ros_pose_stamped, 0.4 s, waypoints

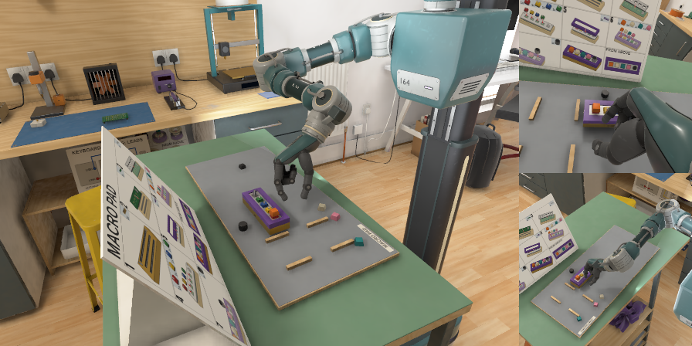R 511 71 76, 16 38 -91, 93 -36 1, 16, tips 15 25 124, 16 69 125, 7 44 72, -10 41 65, -22 40 58. Base. Camera 846 636 501, -36 -80 -49, -90 44 -6
pose: {position: {x: 0.5107, y: 0.0715, z: 0.0756}, orientation: {x: -0.806, y: -0.552, z: -0.177, w: 0.117}}
gripper: {position: 0.0164}
thumb: {thumb_x: 0.0151, thumb_y: 0.0249, thumb_z: 0.1245}
index: {index_x: 0.0156, index_y: 0.0689, index_z: 0.1251}
middle: {middle_x: 0.0066, middle_y: 0.0437, middle_z: 0.0717}
ring: {ring_x: -0.0098, ring_y: 0.0406, ring_z: 0.0651}
little: {little_x: -0.0219, little_y: 0.0402, little_z: 0.0583}
base: {forward: 0.0000, left: 0.0000, turn_left: 0.000}

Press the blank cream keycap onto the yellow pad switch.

pose: {position: {x: 0.4657, y: 0.0685, z: 0.0664}, orientation: {x: -0.878, y: -0.432, z: -0.187, w: 0.088}}
gripper: {position: 0.0161}
thumb: {thumb_x: 0.0148, thumb_y: 0.0249, thumb_z: 0.1245}
index: {index_x: 0.0155, index_y: 0.0687, index_z: 0.1250}
middle: {middle_x: 0.0065, middle_y: 0.0437, middle_z: 0.0732}
ring: {ring_x: -0.0098, ring_y: 0.0399, ring_z: 0.0658}
little: {little_x: -0.0209, little_y: 0.0391, little_z: 0.0595}
base: {forward: 0.0000, left: 0.0001, turn_left: 0.000}
